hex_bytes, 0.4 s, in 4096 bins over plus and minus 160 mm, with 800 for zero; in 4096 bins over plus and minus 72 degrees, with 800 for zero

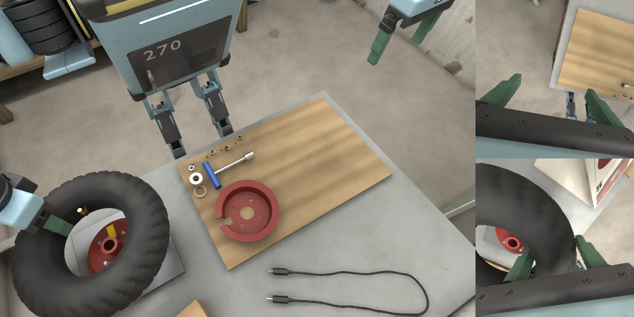R -361 468 136, 0 100 0, -96 0 28, 70. L 307 376 461, 0 100 0, -87 0 -49, 110. Base. Camera 620, -3 87 49, 100 3 0

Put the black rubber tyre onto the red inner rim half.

8287E29FF80980A7DB74E800800800800800800000800800800
